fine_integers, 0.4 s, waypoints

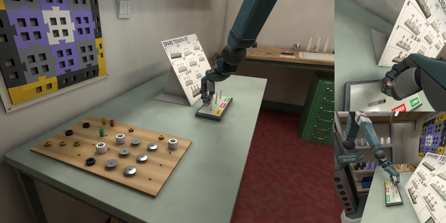R 451 -426 48, 0 0 -100, 65 -76 0, 4, tips 15 36 124, 24 54 125, 6 56 125. Base. Camera 316 395 375, 32 -85 -42, -93 -36 0
45125,-42631,4776,29438,10967,39,391,1500,3617,12395,2380,5447,12473,600,5571,12465,0,0,0

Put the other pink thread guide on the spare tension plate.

45072,-42590,3386,29445,11138,26,0,1703,5110,11888,2179,4842,12270,602,4990,12178,24,0,-6
